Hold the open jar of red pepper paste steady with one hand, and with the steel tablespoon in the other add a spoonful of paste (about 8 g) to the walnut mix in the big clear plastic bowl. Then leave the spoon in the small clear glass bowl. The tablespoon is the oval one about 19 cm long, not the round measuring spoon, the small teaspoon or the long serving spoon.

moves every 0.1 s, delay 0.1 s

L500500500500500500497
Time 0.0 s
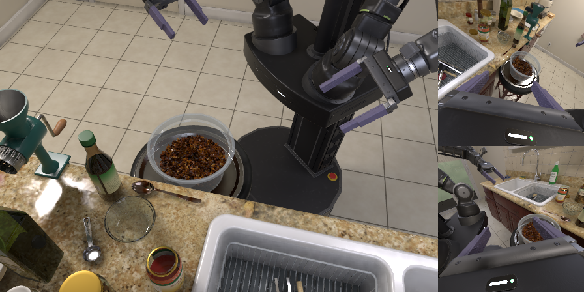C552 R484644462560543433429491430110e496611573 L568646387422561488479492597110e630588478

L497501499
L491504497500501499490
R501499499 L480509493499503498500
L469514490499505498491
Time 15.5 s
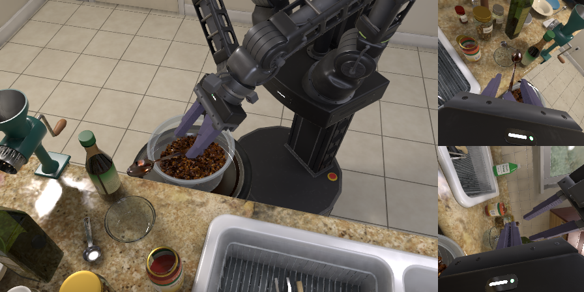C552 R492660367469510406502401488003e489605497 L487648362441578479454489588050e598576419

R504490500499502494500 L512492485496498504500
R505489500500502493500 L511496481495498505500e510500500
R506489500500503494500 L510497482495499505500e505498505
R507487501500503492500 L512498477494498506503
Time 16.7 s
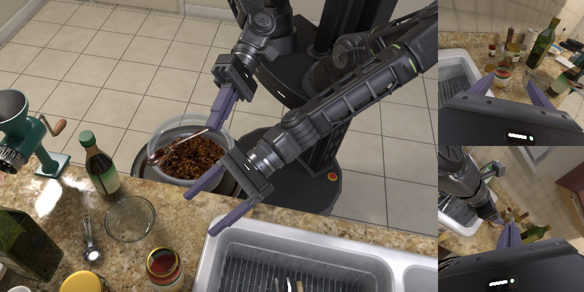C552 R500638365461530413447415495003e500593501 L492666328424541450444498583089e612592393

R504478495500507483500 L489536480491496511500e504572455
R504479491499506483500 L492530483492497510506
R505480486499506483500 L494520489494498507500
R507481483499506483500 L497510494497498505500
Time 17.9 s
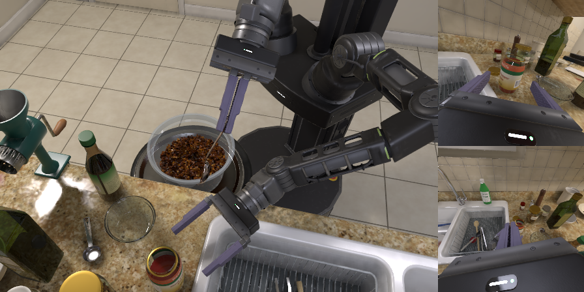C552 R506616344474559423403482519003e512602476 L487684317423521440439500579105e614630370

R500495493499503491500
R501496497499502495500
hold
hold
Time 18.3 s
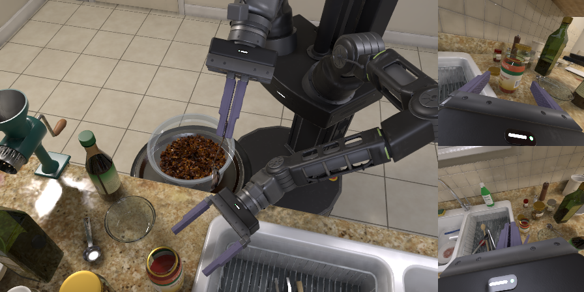C552 R506615341477561424403492523003e515604472 L487684318423521440439500579105e614630370

hold
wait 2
R500499502
R500500503
hold
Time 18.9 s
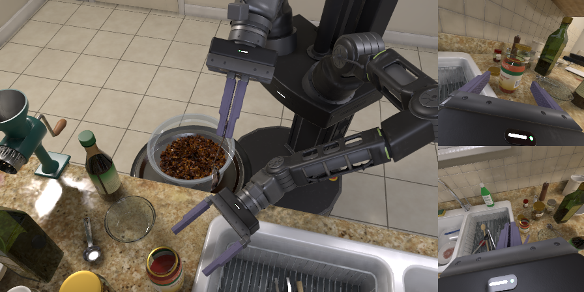C552 R506615341477561424403492523003e515604472 L487684318422521440439500579105e614630370

hold
hold
hold
L498499499
L493500495
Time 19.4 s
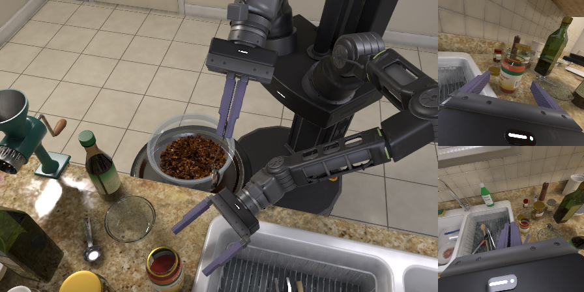C552 R506615341477561424403492523003e515604472 L487684318422521440439500579105e614630370

L487502490
L482503485500500500494
L479504483
L478504483500500500488e480520494
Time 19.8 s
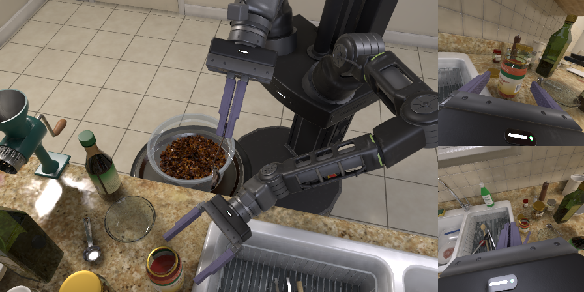C552 R506615341477561424403492523003e515604472 L482685313422520440439500579105e609634368

L480503485
L484503488500499500495
L489502493
L494500497500500500500
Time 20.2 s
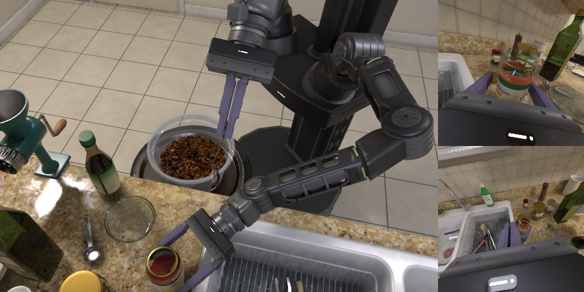C552 R506615341477561424403492523003e514604472 L473687305423521440439500579090e601640366

L498499499
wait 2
L500499501500500500460
L500499501500500500460
L500499502500500500460
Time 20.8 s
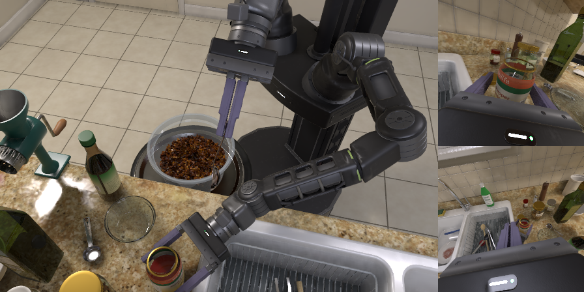C552 R506615341477561424403492523003e514604473 L471688304423521440439500579090e599641366

L501498502
L501498501499500500460
L501498500499500500460
L501499501500500500490
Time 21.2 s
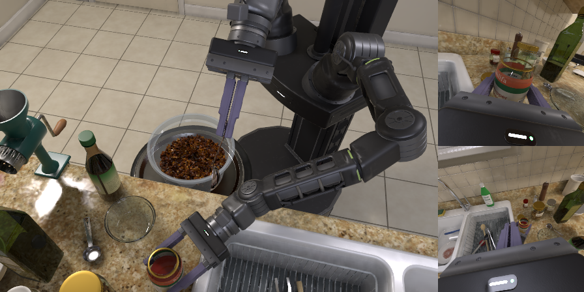C552 R506615342477561424403492523003e514604472 L471688304423521440439500579072e600642366

L501499501500500500490
R500499502 L501499501500500500490
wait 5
L502496501
L504492502
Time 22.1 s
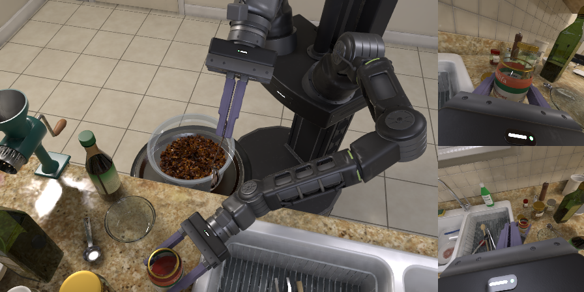C552 R506615341477561424403492523003e514604472 L471688304423521440439500579071e600641366

L507485505500500500500e509494501
L511481510e516492502
R501498503 L519482516499502500500e524487504
L525486521499504500500e531487506
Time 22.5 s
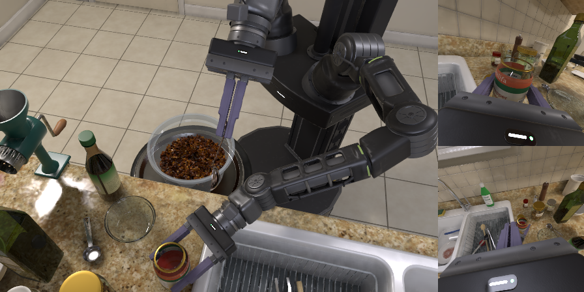C552 R506615341477561424403492523003e514604473 L476682306423521441439500579072e604639366

L528490527500505501500e533492507
L528494532500505501500
L525497537499506500500
L521498540499506500500
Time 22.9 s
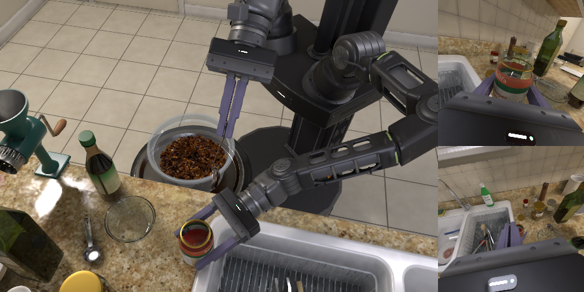C552 R506615341477561424403492523003e514604473 L489680321418521447446500584072e622633371

L517498538500506501500e524498510
R500499502 L514498534500506501500e520499509
L509498526500504500500e513502506
L505498517500502500500e509500504
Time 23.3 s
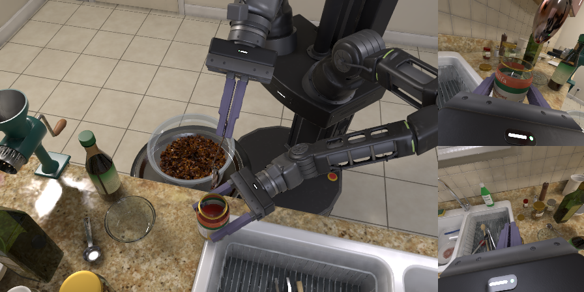C552 R506615341477561424403492523003e514604472 L496680335414521453452500588071e631632375

L502498509e505500502
Le501502500
hold
hold
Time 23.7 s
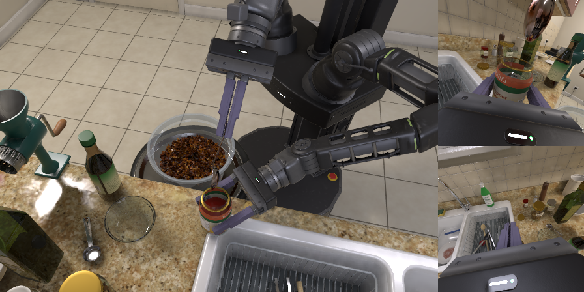C552 R506615341477561424403492523003e514604472 L496680336414521454453500588071e632632375

R500503502499500499500
R499509502498500498500
R499517501497500497500
R499524501
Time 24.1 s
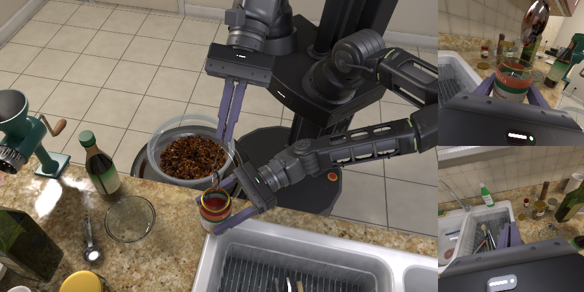C552 R505620341478559422403495523003e510604475 L496680336414521454453500588071e632633375

R499528501499499498500
R500530500
R501529500500500499500
R502528501500500499500
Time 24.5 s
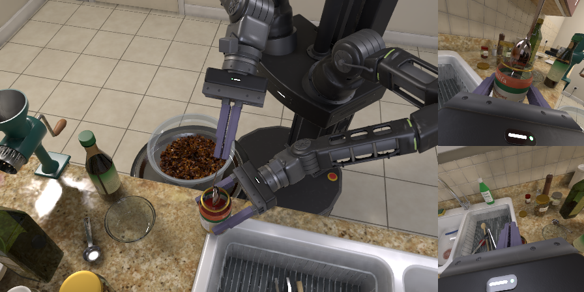C552 R505633340480559422403497523003e505607477 L496680336414521454453500588071e632633375

R503526501499500499500e492509500
R505525501 L501498502
R504521501500500501500
R504516501501500502500
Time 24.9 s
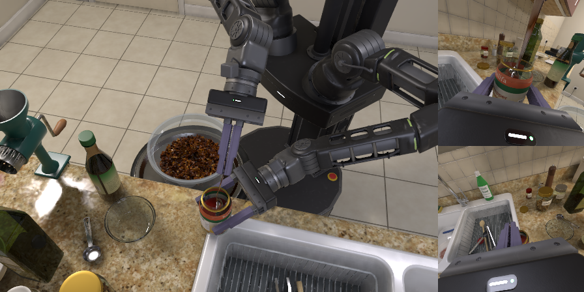C552 R506644340480558421403498523003e503609477 L496680336414521454453500588071e632633376

R503509501502501506500
R502502501502501509500
R500499502502501510500
R500497502502502511500
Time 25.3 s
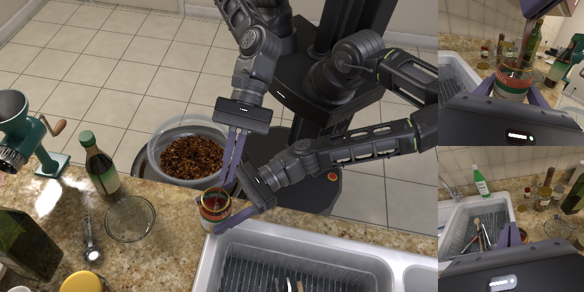C552 R507647340474558423403488523003e505609475 L496680336414521454453500588071e632633376

R501493501502502509500
R502487501501501506500
R502482502
R502478502500500502500
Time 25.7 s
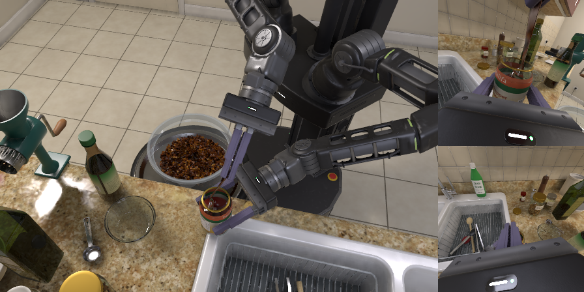C552 R508642339466557425406476525003e510607473 L496680336414521454453500588071e632633376

R504475502
R506474502500500499500
R507473502
R506471502499500500500
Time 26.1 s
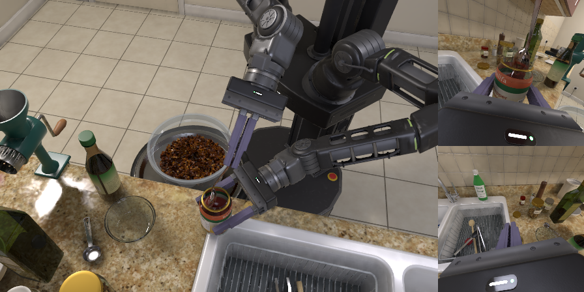C552 R509633340466557425406476524003e512605473 L496680336414521454453500588071e632633376

R504470502
R504470503500500501500
R503476502
R502484502
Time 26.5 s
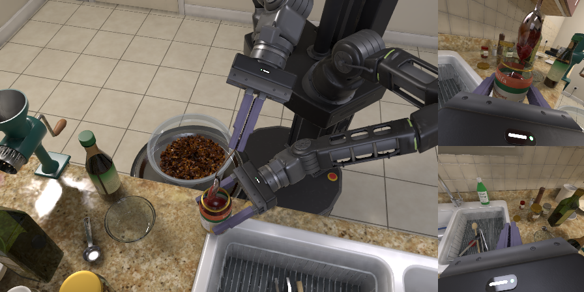C552 R511621340466557425406476524003e517604472 L496680336414521454453500588071e632633376

R501492502
hold
hold
hold
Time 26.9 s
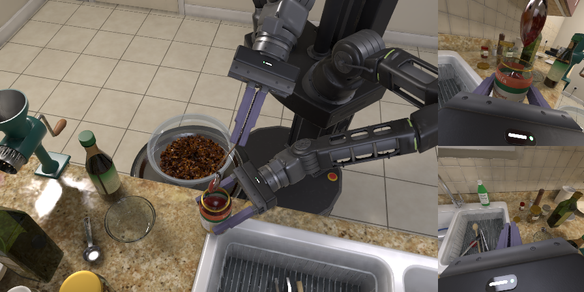C552 R511618340466557425406476524003e519603471 L496680336414521454453500588071e632633376

hold
hold
hold
R498498510501500500500 L498498496
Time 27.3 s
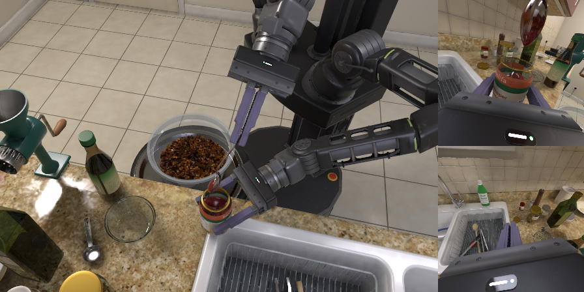C552 R511618340466557425406476524003e519603471 L496680336414521454453500588071e632633376

R496498520502500500500 L495498490500499500500
R493499531503500500500 L491498481500497500500e488500494
R491503540504499499500 L487497473499496500500e480502491
R489511544503499498500 L485497467499495500500e476503490
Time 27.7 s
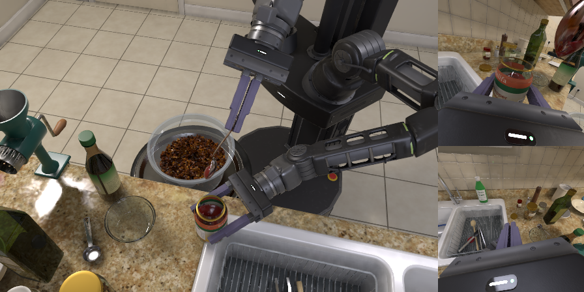C552 R508619352466560427406475523003e511597482 L492680328415521451450500586071e627634373

R487520544503500498500 L483497465500495500500e473503490
R486526542503500497500 L481499469500495500500e473503491
R486529541502499497500 L480499474500495500500e472503492
R486531541501499497500 L479499478500496500500e472504493
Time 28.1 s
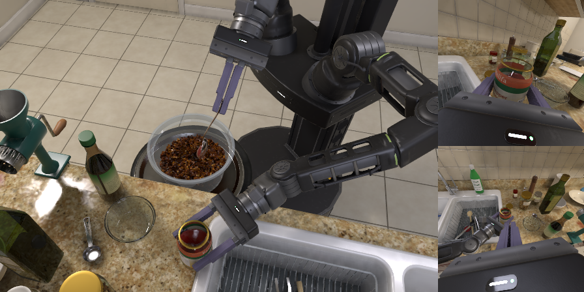C552 R502629370469562428405477522003e501592500 L483680313419521445444500583071e615635369

R486531541502500496500 L479499482500496500500e472505494
R486530540502500496500 L480502485e473507495
R485530540501499497500 L482505488499498500500e476509496
R486531540501499497500 L486508492499498500500
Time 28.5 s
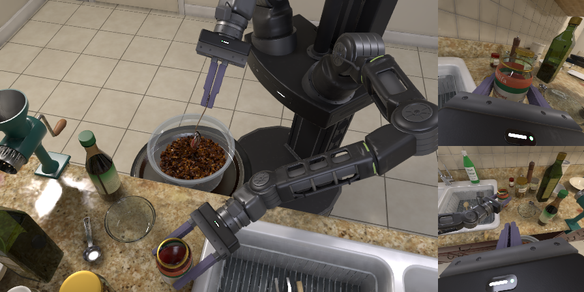C552 R495643387472565429404482521003e498589518 L474682305422521442440500580071e604639366

R488532537502499496500e498499530 L490509496
R493536526501500495500e494504518 L495510499
R498540515500500494500 L498508500
R504544507499500493500 L500503501
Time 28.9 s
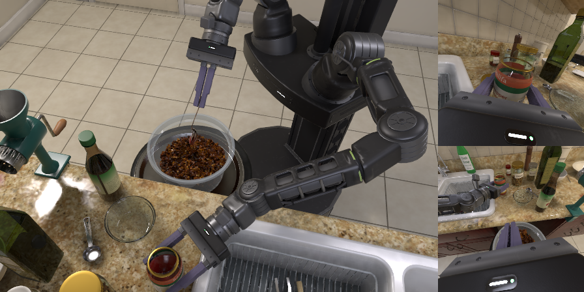C552 R492660398478567430403489520003e496590527 L471687304422520441439500579071e600644366

R505545502498500492500 L500500502500500500500
R504541498499500494500
R500536496499500496500
R496531493e479525486
